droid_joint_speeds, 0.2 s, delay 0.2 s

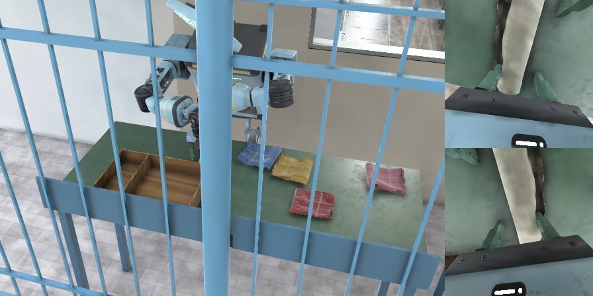R joints 113 7 -80 80 82 -98 -115, 525 14 20, -4 -1 -100, -12 99 0, 67. L joints 134 13 -104 113 92 -77 105, 410 0 20, 10 1 -100, 11 -99 0, 67. Torso joints 344. Base. Camera 2002 533 1170, -79 -23 -58, -28 96 0

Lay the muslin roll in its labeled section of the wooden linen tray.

[0.00, -0.04, 0.00, -0.03, 0.00, 0.00, 0.01, 0.50, 0.00, 0.04, 0.00, 0.04, -0.01, 0.00, 0.00, 0.49, 0.000, 0.000, 0.000, 0.00]
